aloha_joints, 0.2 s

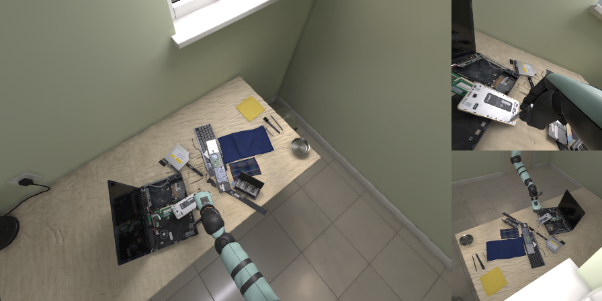R joints -2 -11 84 5 -33 18, 402 17 864, 10 16 -98, 96 -29 5, 0, tips 15 39 124, 21 54 125, 5 50 123, -12 43 55, -28 40 51. Torso joints 596. Base. Camera 246 -34 1777, 30 -22 -93, -59 -81 0
[-0.035, -0.183, 1.473, 0.082, -0.577, 0.319, 0.00, 0.015, 0.039, 0.124, 0.021, 0.054, 0.125, 0.005, 0.050, 0.123, -0.012, 0.043, 0.055, -0.028, 0.040, 0.051, 0.596, 0.000, 0.000, 0.000]

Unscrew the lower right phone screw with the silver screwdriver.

[0.232, -0.168, 1.419, -0.339, -0.501, 0.155, 0.00, 0.016, 0.053, 0.119, 0.020, 0.042, 0.120, 0.005, 0.049, 0.123, -0.012, 0.042, 0.056, -0.027, 0.040, 0.051, 0.596, 0.000, 0.000, 0.000]
